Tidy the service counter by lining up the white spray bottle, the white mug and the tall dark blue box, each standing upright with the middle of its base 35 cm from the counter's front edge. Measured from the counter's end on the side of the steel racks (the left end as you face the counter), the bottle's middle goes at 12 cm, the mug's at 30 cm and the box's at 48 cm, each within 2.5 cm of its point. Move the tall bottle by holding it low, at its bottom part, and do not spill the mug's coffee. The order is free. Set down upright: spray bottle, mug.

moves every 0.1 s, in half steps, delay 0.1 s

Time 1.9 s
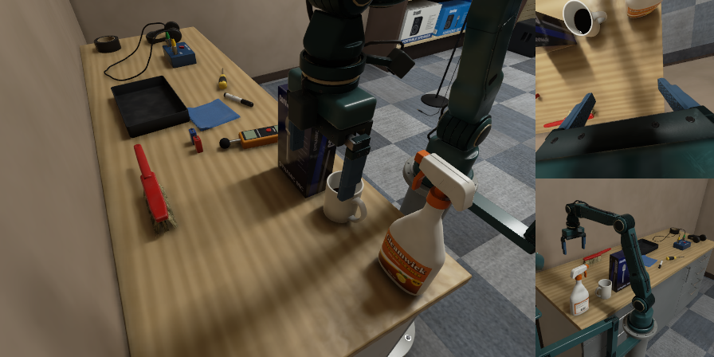C542 R516572331500600500546500411110

hold
R499500511499508502500
R500498529497522505500
R501496552495538512500
R501494573494554516500
R501494587497562518500
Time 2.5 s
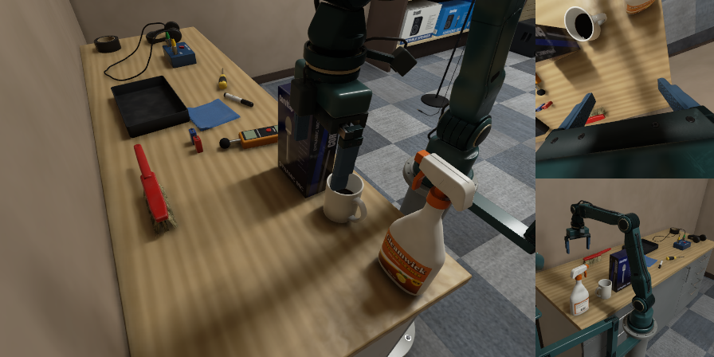C542 R516572338495600498530500405110

R502496596498568520500
R502496598500568521500
R503496601503568522500
R503496601506566519500
R505498601510566518500
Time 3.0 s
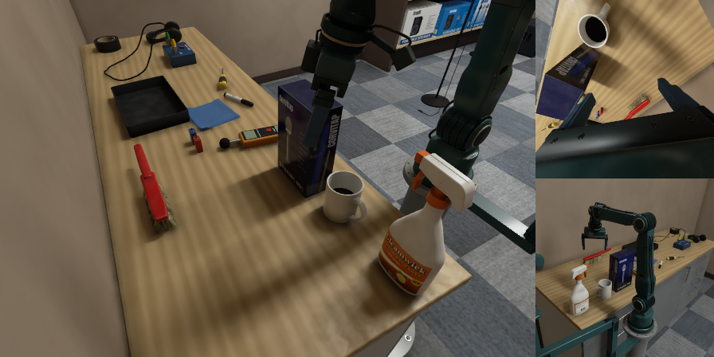C542 R517571362478597505473499404110

R506500603512566517500
R508500604513568517500
R510502603515566516500
R510502602517564516500
R509510587516554512500
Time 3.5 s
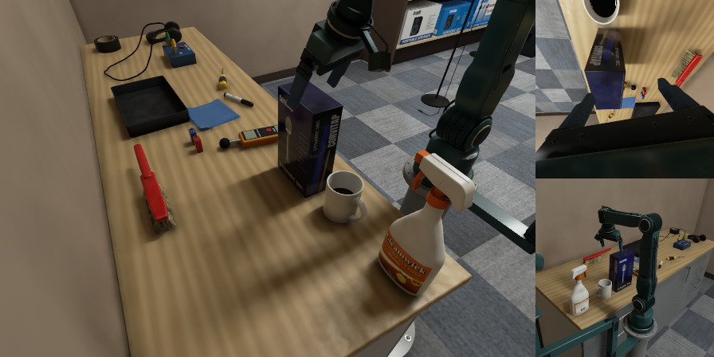C542 R520570387474592529426500433110

R505518565512540507500
R503518539507524504500
R501510516
hold
hold
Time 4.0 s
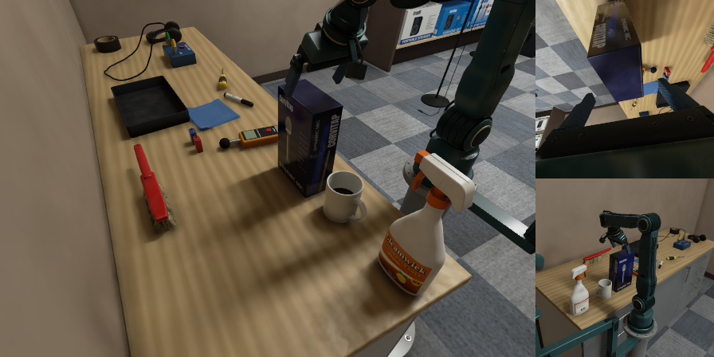C542 R521573399478588542411500454110

R498504499
R497526503
R497552509
R496574514
R494582514500500500460
R494568514500500500460
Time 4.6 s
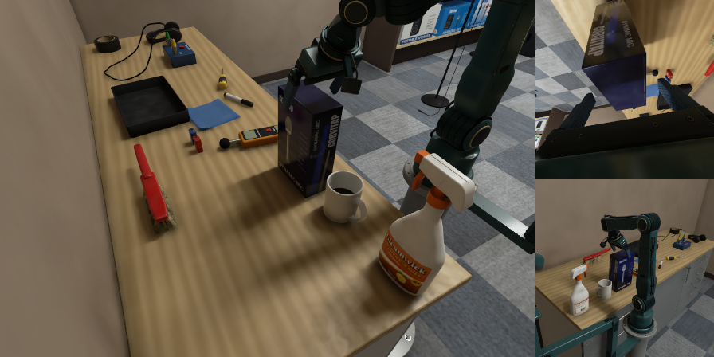C542 R520582401478588542412500453110

R497546509498500501460
R497522505
R498508501500500500460
R500500500500500500460
R500500500500500500490
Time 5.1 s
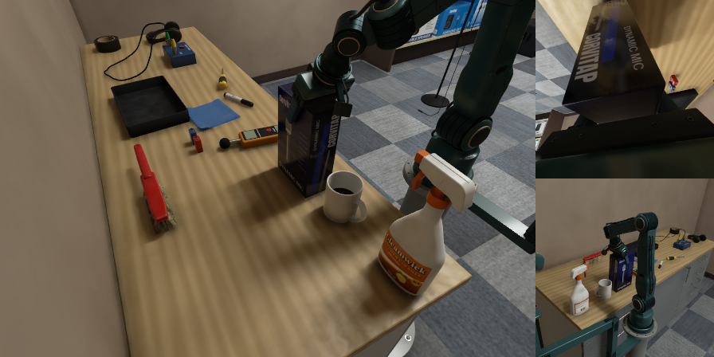C542 R519592403478588541411500454073

R500500500500500500490
R500500500500500500490
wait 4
R500480500
R500458500
R499444498
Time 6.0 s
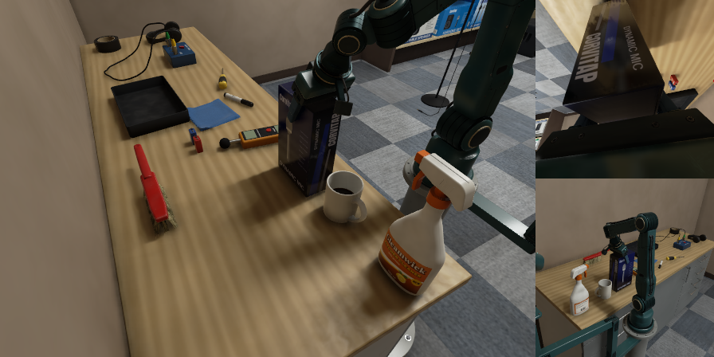C542 R519590403478588541411500454074

R499448498
R500466500
R500484500
hold
hold
R478498496502496499500
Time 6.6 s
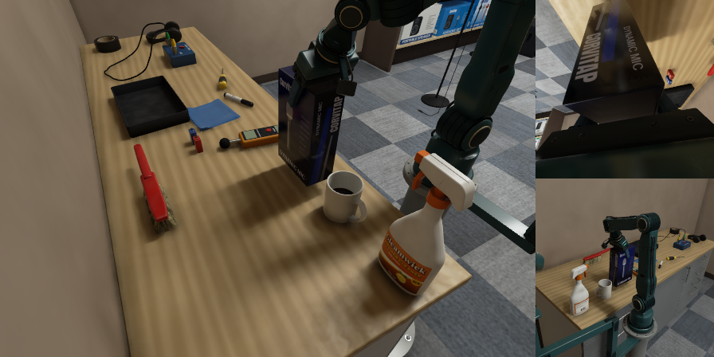C542 R519582403478588541411500454074

R454498493502494499500
R421498488500490500500
R401498484500486500500
R384498481500484500500
R379498480501482502500
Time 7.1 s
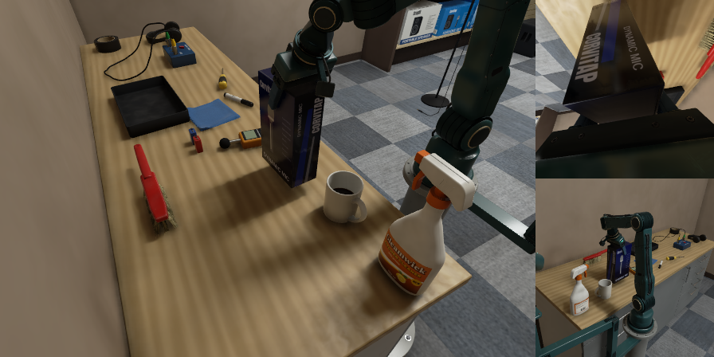C542 R506582401476588540414500448074

R377500481501482502500
R379502480501482502500
R384510481501484502500
R394516482501486502500
R421528486500490500500
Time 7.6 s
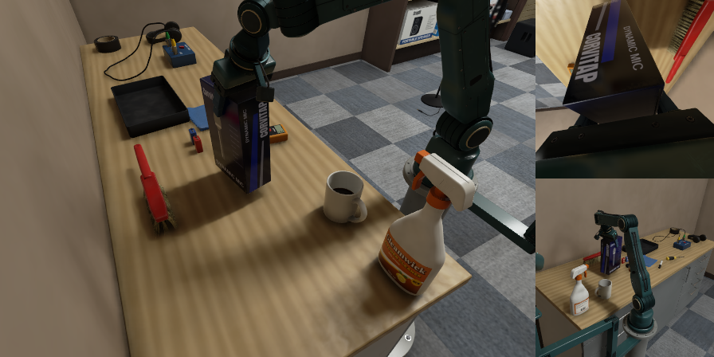C542 R476583396470588536423500437074

R451536490500494500500
R476536497
R491530498501498502500
R498516501
hold
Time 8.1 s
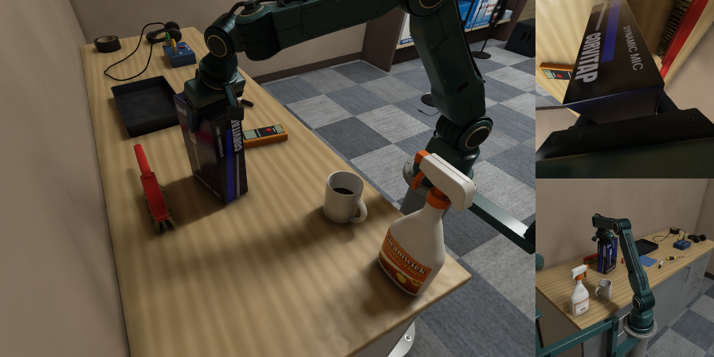C542 R464592395468588535426500433074

hold
R502502499500500500536
hold
hold
hold
hold
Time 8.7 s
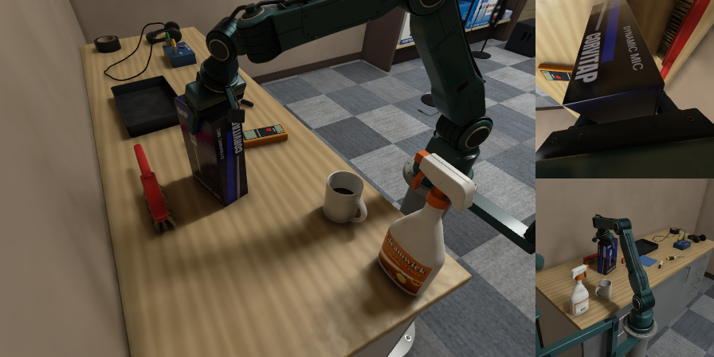C542 R464592395468588534426500432080

hold
hold
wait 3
R505476494
R512450486
R528424469498498499500
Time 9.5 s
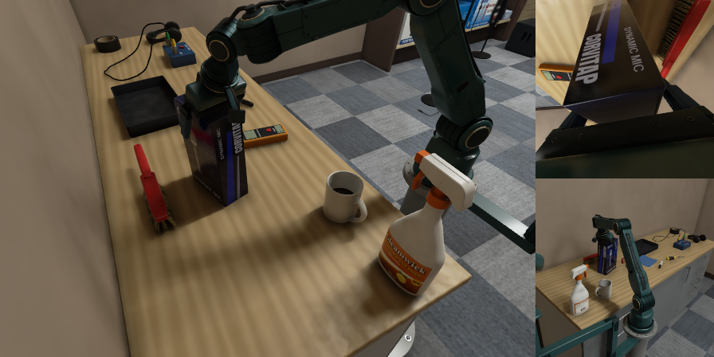C542 R465591394468588535426500432110

R547416455494498495500
R572430441491498492500
R592458439490500488500
R610498448487504485500
R618528460485508484500
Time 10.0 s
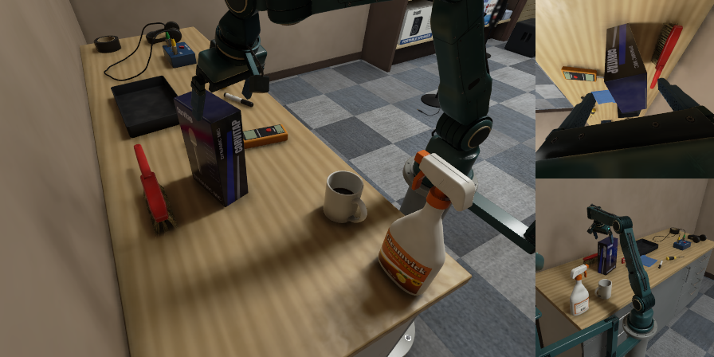C542 R478575383472591530427500431110

R621552472483512484500
R621562478483514484500
R618568483483516484500
R617570486481516485500
R613574487481516485500
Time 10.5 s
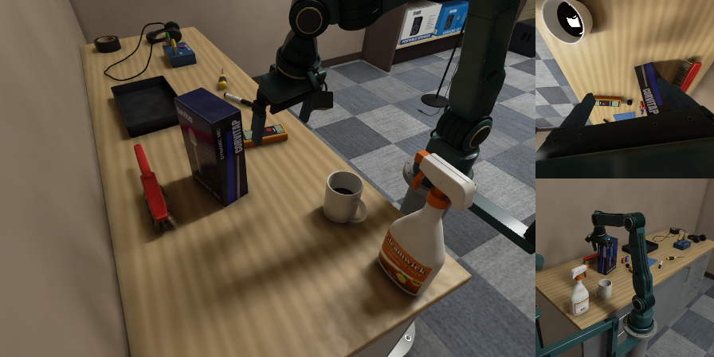C542 R507586375485597519421500439110

R611574487481516487500
R607576487481518487500
R598574487479516487500
R572564491484512490500
R546548492490508495500
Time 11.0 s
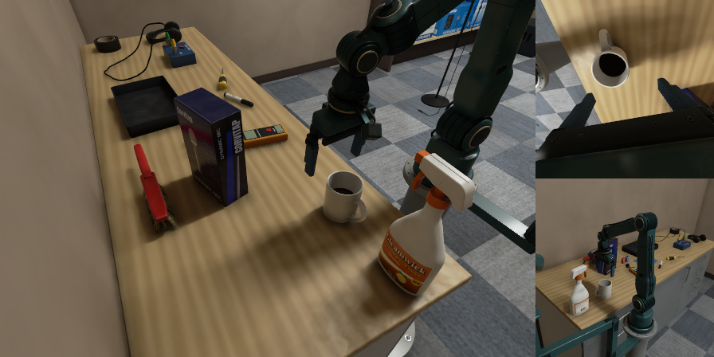C542 R533605371497600505413500450110

R520528496495504497500
hold
hold
R500500500
hold
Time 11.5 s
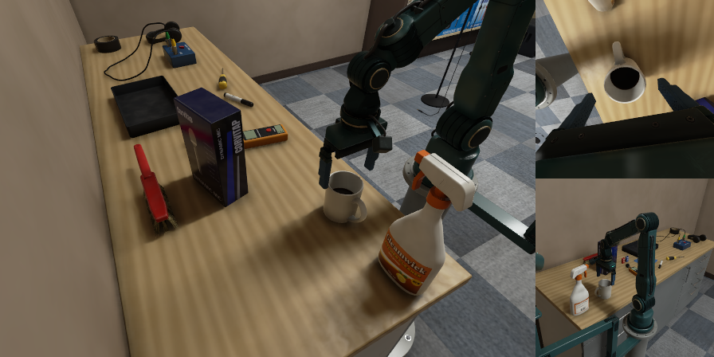C542 R539611370500600500412500453110

R500514500
R500540500
R500566500
R500584500
R500578500500500500460
R500558500500500500460
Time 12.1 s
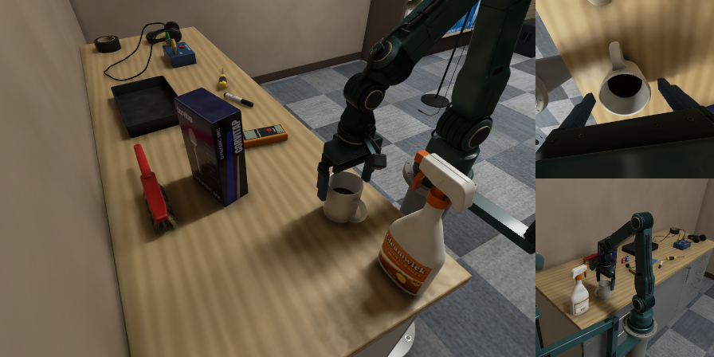C542 R539622370500600500412500453110

R500532500500500500460
hold
R500502500500500500460
R500498500500500500460
R500500500500500500490
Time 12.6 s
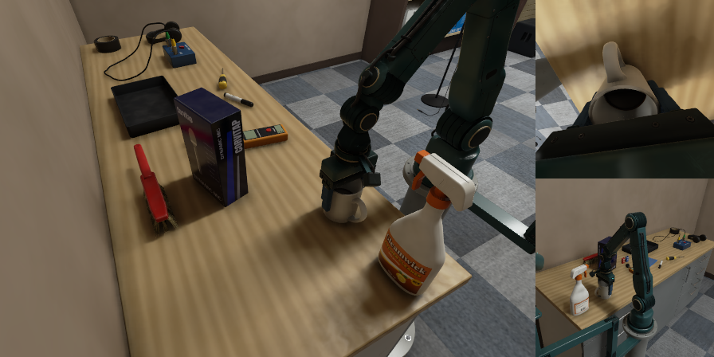C542 R539631370500600500412500453077

R500500500500500500490
R500500500500500500490
hold
hold
hold
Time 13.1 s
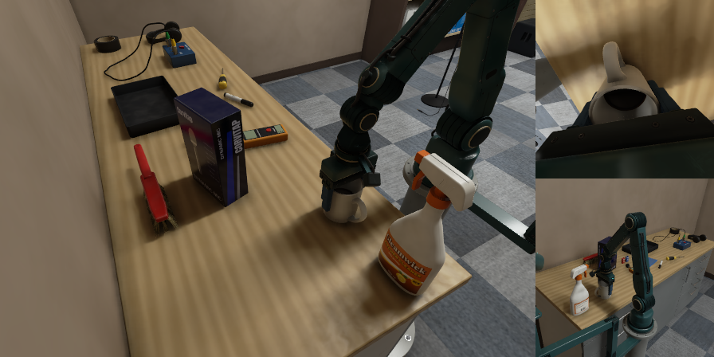C542 R539631370501600500412501453078

hold
R500478500
R500458500
R498446501
R498450501
R500466500
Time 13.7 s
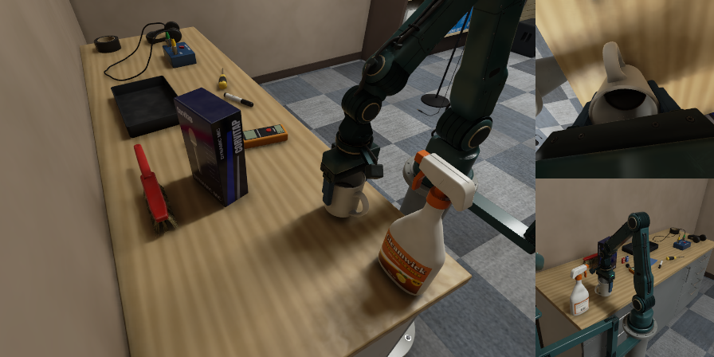C542 R539624371500600500412500453078

hold
hold
hold
R479498494500506500500
R454496487500512500500
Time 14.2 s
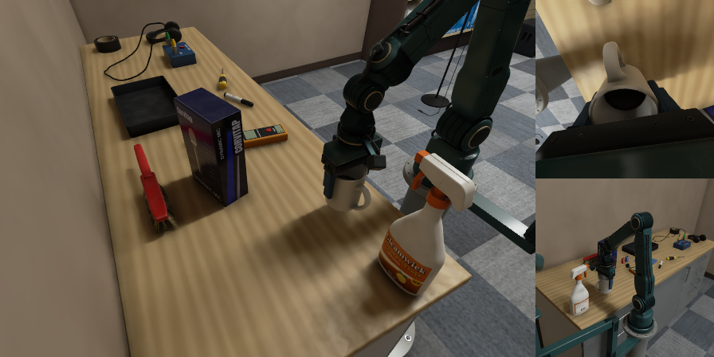C542 R539620371500600500412501453078

R424496477500520500500
R405496470499526502500
R393498465499530502500
R389498464500532500500
R385500464500532500500
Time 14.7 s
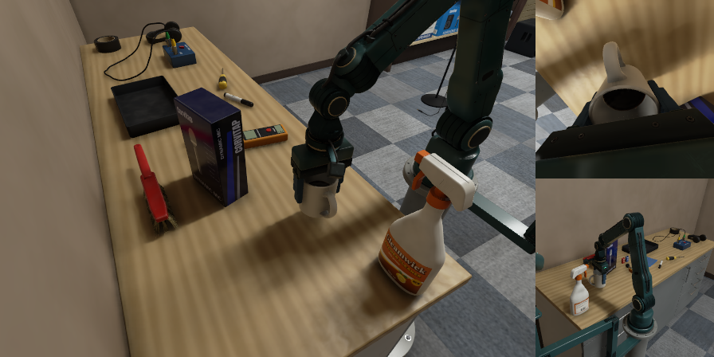C542 R521620365500600500405500469078

R385502466501532502500
R388506467499532502500
R397514469499530502500
R417528475498524501500
R447538483500514500500
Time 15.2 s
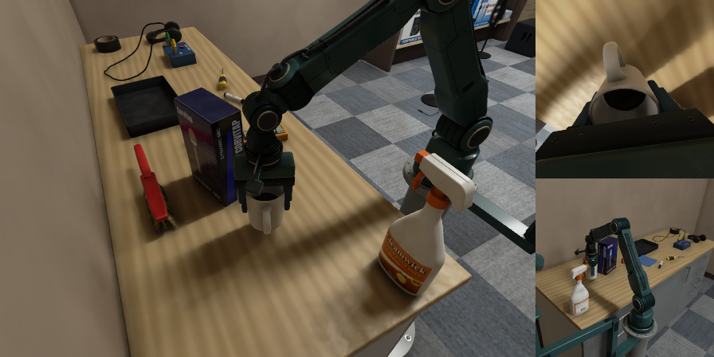C542 R494622357500600500400500496078

R472538492500508500500
R488532495
R498518499
R500506500
hold
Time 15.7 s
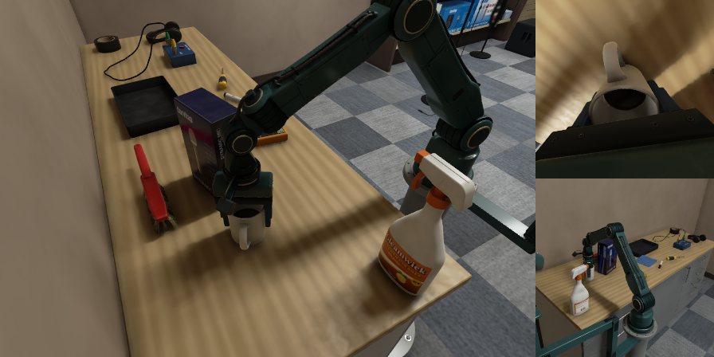C542 R486631355500600500400500504078

hold
R500500500500500500532
hold
hold
hold
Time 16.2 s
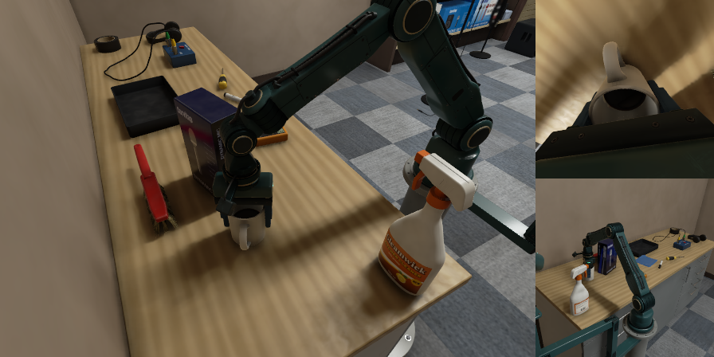C542 R486631355501600500400501504078

hold
hold
hold
hold
R500474500
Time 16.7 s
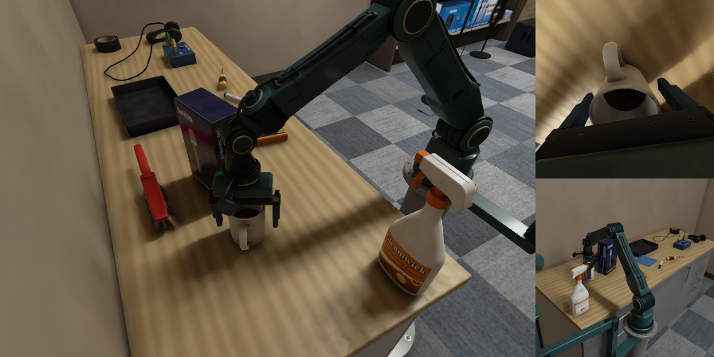C542 R486631355500600500400500504110

R500444500496498501500
R502410499484492501500
R508396500473488500500
R528412496462482499500
R550438493455480497500
